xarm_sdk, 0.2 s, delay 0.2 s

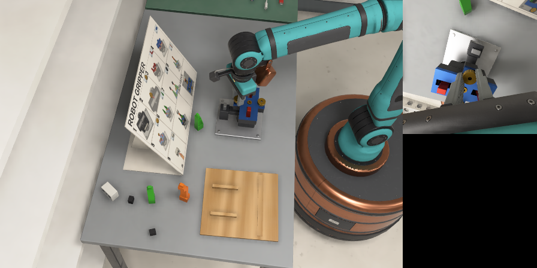R 613 -87 940, 0 0 -100, 11 -99 0, 23. Camera 1012 660 2082, -18 -49 -85, -95 32 2
arm.set_servo_cartesian([612.6, -87.1, 940.2, 179.8, 0.1, 6.2])
arm.set_gripper_position(177)

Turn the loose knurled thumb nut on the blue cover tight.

arm.set_servo_cartesian([612.5, -86.7, 941.0, 179.8, 0.1, 5.1])
arm.set_gripper_position(270)
